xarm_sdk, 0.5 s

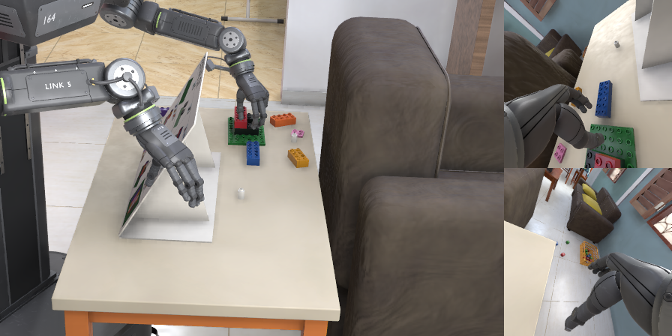R 520 -227 242, 0 0 -100, 100 0 0, 81, tips 13 -10 103, 18 89 104, 3 90 105, -11 90 102, -24 88 86. L 306 449 69, -1 1 -100, -93 38 1, 46, tips 13 -10 104, 20 -68 105, 5 -68 105, -8 -34 55, -18 -33 50. Base. Camera 1198 -1279 923, -40 80 -45, 88 47 5
right.set_servo_cartesian([520.2, -226.9, 241.7, -179.9, 0.0, 90.0])
right.set_gripper_position(850)
right.move_thumb(12.5, -10.3, 103.3)
right.move_index(17.7, 89.0, 104.3)
right.move_middle(3.3, 89.6, 105.3)
right.move_ring(-10.5, 89.9, 102.2)
right.move_little(-23.7, 87.8, 85.8)
left.set_servo_cartesian([306.3, 448.8, 69.3, 179.4, 0.1, -112.3])
left.set_gripper_position(480)
left.move_thumb(12.9, -9.9, 104.2)
left.move_index(19.6, -67.8, 104.9)
left.move_middle(5.0, -68.3, 105.0)
left.move_ring(-8.0, -33.7, 55.0)
left.move_little(-17.8, -32.8, 49.8)
base.move(0.0, 0.0, 0.0)

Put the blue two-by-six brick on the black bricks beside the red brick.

right.set_servo_cartesian([520.1, -227.2, 241.6, -179.9, 0.0, 90.0])
left.set_servo_cartesian([348.1, 399.5, 45.7, 179.6, 0.0, -148.2])
left.set_gripper_position(484)
left.move_thumb(13.0, -9.1, 104.1)
left.move_index(19.5, -67.9, 104.9)
left.move_middle(5.1, -69.0, 105.0)
left.move_ring(-8.1, -33.7, 55.1)
left.move_little(-17.4, -33.0, 49.5)
base.move(0.1, 0.0, 0.0)
